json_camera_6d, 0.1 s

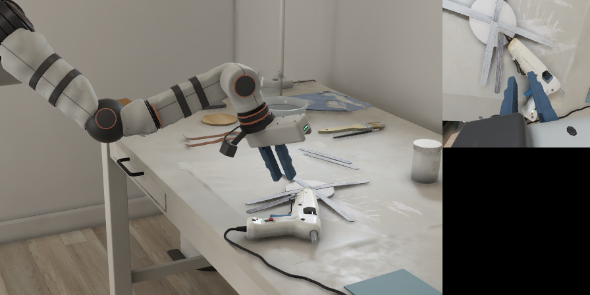R 116 53 1495, 38 85 35, 79 -10 -61, 22. Camera 631, 0 -94 -33
{"arm": {"position": [0.116, 0.053, 1.495], "rotation": [0.486, -0.511, 0.709, 0.786, -0.099, -0.611], "gripper": 0.022}}

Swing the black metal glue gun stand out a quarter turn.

{"arm": {"position": [0.126, 0.071, 1.501], "rotation": [0.491, -0.511, 0.705, 0.778, -0.108, -0.619], "gripper": 0.022}}
